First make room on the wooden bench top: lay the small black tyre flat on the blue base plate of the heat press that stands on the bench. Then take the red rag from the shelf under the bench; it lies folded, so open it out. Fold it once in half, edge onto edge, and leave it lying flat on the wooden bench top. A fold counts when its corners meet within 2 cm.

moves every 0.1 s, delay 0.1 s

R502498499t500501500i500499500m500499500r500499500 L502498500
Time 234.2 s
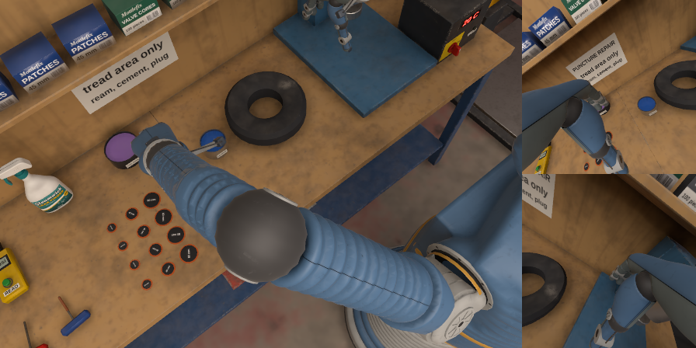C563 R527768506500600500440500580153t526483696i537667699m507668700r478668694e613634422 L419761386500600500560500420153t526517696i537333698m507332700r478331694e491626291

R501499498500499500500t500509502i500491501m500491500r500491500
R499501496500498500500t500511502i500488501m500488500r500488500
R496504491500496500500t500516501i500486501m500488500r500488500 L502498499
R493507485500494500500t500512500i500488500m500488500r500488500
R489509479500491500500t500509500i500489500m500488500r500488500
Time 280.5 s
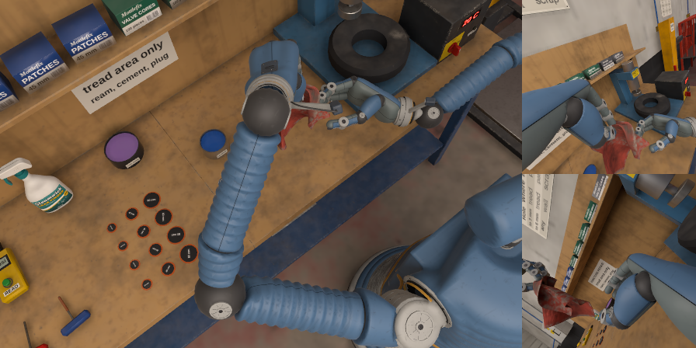C563 R520773429413486452453491588045t526539698i537610700m508610700r478612694e682771485 L499713411515595527508526404000t528439696i537414700m507415699r478419694e458735296

R473485472481506516500 L504464496501511500500
R472484472481506516500 L504464496501511500500
R473485473481506516500 L504464496501510501500e512479512
R475485475482506515500 L504467497501509501500e512480511
R479487478484505513500 L504471497500508500500
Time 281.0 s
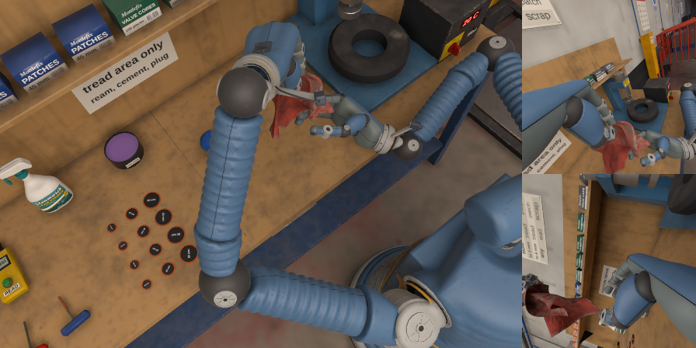C563 R509766420416457467461505592045t526539698i537610700m508610700r478612694e650788482 L500699409519595524493526404000t528439696i537414700m507415699r478419694e462727301

R484489482487504510500 L504477498500506500500
R489493488491503507500 L503484498500504500500
R494495493 L503491500501502501500
hold
L503497500
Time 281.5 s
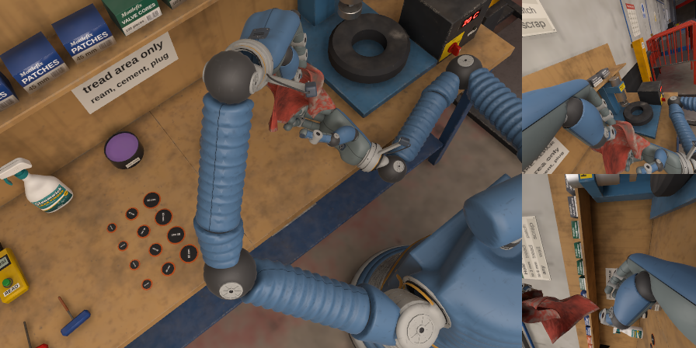C563 R504762415420445477465513593045t526539698i537610700m508610700r478611694e635795476 L501693409521595523487526404000t528439696i537414700m507415699r478419694e465723304

hold
hold
hold
hold
hold
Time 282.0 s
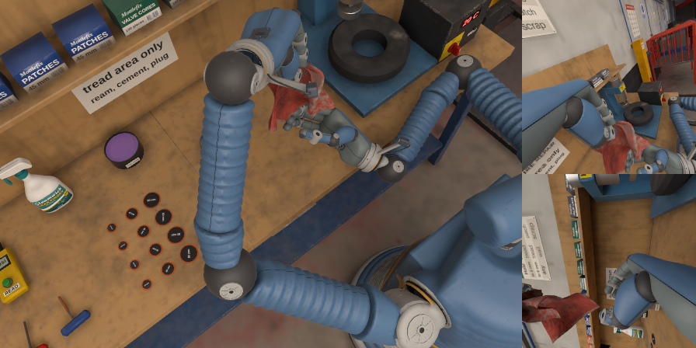C563 R504762415420445476464513593045t526539698i537610700m508610700r478611694e635795476 L501693409520595523487526404000t528439696i537414700m507415699r478419694e465723303

L504498500
R503498500
hold
hold
hold
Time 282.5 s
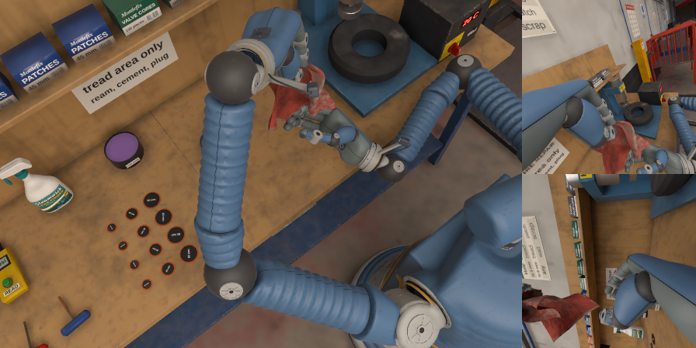C563 R504762415420445477464513593045t526539698i537610700m508610700r478611694e635795476 L501692409520595523487526404000t528439696i537414700m507415699r478419694e465723303

hold
hold
hold
hold
hold
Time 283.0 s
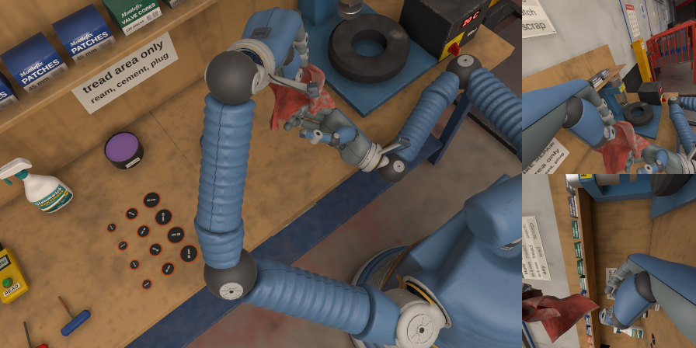C563 R504762415420445476464513593045t526539698i537610700m508610700r478611694e635795476 L501692409520595523487526404000t528439696i537414700m507415699r478419694e465723303

hold
hold
hold
hold
hold
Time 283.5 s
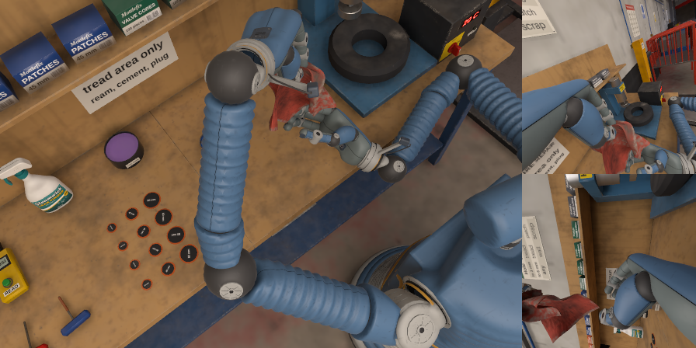C563 R504762415420445476464513593045t526539698i537610700m508610700r478611694e635795476 L501692409520595523487526404000t528439696i537414700m507415699r478419694e465723303

hold
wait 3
R500497499
R498494498
R494489497
R490484496
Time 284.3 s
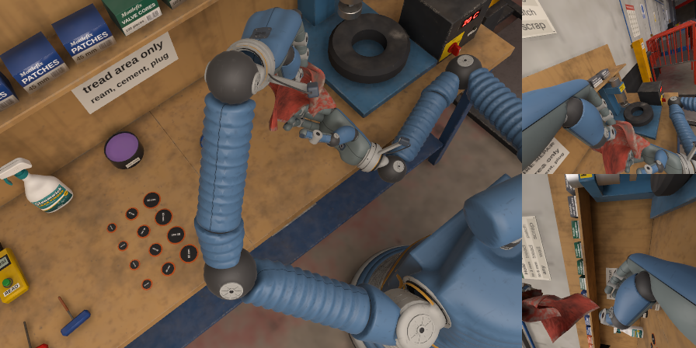C563 R504762415420445476464513593045t526539698i537610700m508610700r478611694e635795476 L501692409520595523487526404000t528439696i537414700m507415699r478419694e465723303

R487479495
R485476494
R485477493
R487479494
R490483495
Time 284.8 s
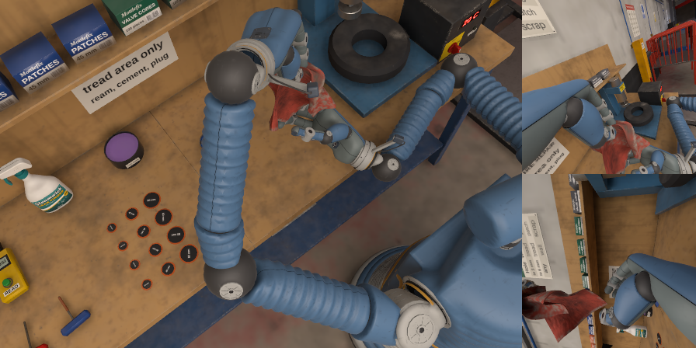C563 R498755413420445476464512593045t526539698i537610700m508610700r478611694e629790474 L501692409520595523487526404000t528439696i537414700m507415699r478419694e465723303

R494487496
R497493498
hold
hold
Rt500506500i500494500m500496500r500495500
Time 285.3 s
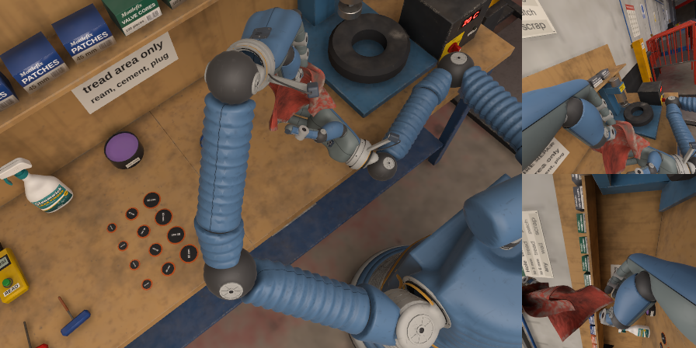C563 R494750412420445477464513593045t526539698i537610700m508610700r478611694e626787473 L501692409520595523487526404000t528439696i537414700m507415699r478419694e465723303

Rt500507500i500493500m500495500
Rt500507500i500493500m500495500r500495500
Rt500506500i500493500m499495500r500495500
Rt500505500i500493500m499495500r500495500
Rt500505499i500493499m500495500r500495500
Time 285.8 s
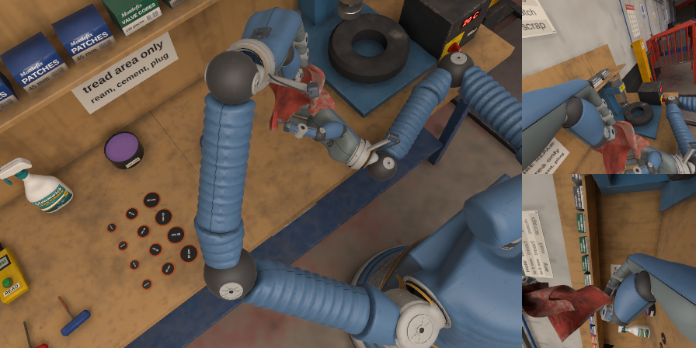C563 R494750412420445476464513593026t526548699i536600700m507602700r478603694e626787473 L501692409520595523487526404000t528439696i537414700m507415699r478419694e465723303

Rt500506499i500493499m500495500r500495500
Ri500493500m500495500r500495500
Rm500495500r500495500
Rt500503500i501495500m500495500r500495500
Ri501493500m500495500r500495500
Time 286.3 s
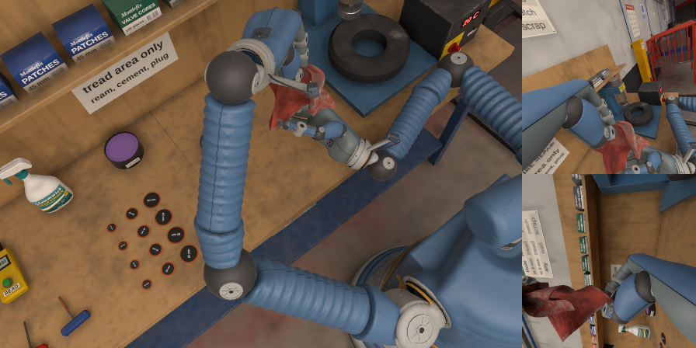C563 R494750412420445476464513593012t527554698i537590700m507595700r478596694e626787473 L501692409520595523487526404000t528439696i537414700m507415699r478419694e465723303

Rt500503501m500495500r500495500
Rt500503501i500495500m500495500r500494500
Rt500504500m500494500r500494500
Rt500506500i500495500m500494500r500494500
Rt500506500m500494500r500494500
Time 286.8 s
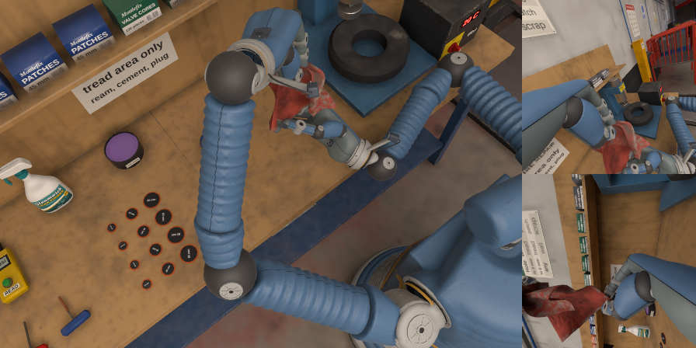C563 R494750412420445476464513593001t527559698i537584700m507587700r478588694e626787473 L501692409520595523487526404000t528439696i537414700m507415699r478419694e465723303

Rt500506499m500494499r500494500
Rt500504499i499496499m500499500
Rt501513496i499491497m500497499
Rt502522493i499485495m501496498
Rt503529490i499482493m501493497
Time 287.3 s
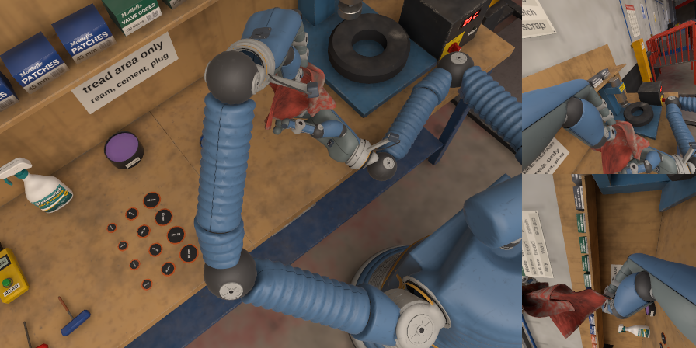C563 R494750412420445476464513593000t526561699i537583701m507581699r478581694e626787473 L501692409520595523487526404000t528439696i537414700m507415699r478419694e465723303

Ri498482493m501495497
hold
Rm500497498
hold
hold
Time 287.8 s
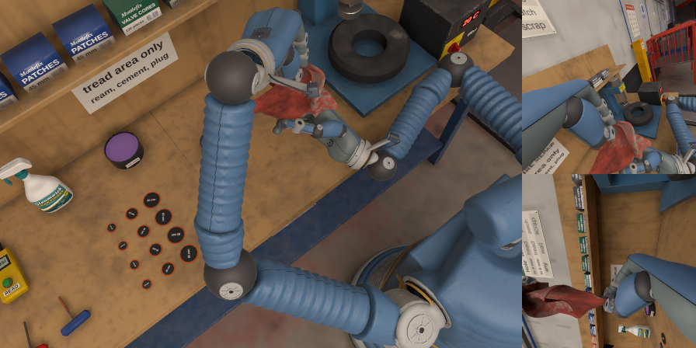C563 R494750412420445476464512593000t523564698i537581700m507578698r478581694e626787473 L501692409520595523487526404000t528439696i537414700m507415699r478419694e465723303

hold
hold
hold
hold
hold
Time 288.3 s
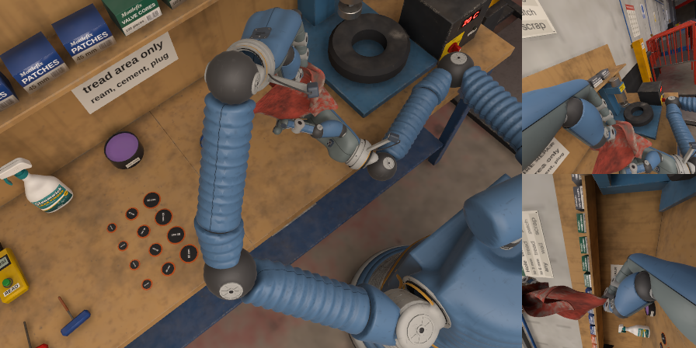C563 R494750412420445477464512593000t523564698i537581700m507578698r478581694e626787473 L501692409520595523487526404000t528439696i537414700m507415699r478419694e465723303

hold
hold
hold
hold
hold
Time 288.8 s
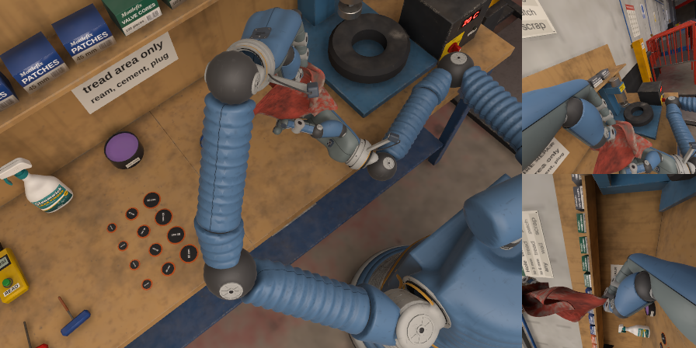C563 R494750412420445477464513593000t523564698i537581700m507578698r478581694e626787473 L501692409520595523487526404000t528439696i537414700m507415699r478419694e465723303

hold
hold
hold
hold
hold
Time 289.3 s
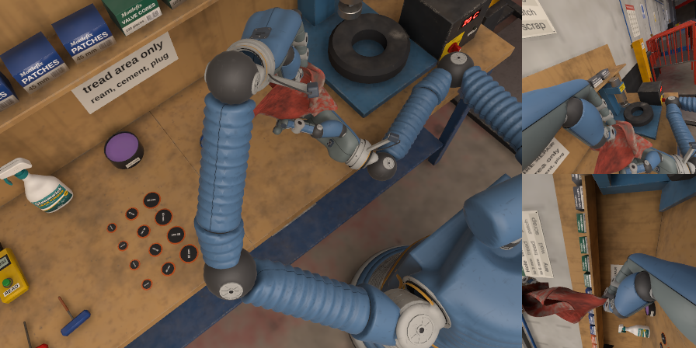C563 R494750412420445477464513593000t523564698i537581700m507578698r478581694e626787473 L501692409520595523487526404000t528439696i537414700m507415699r478419694e465723303

hold
hold
hold
hold
hold
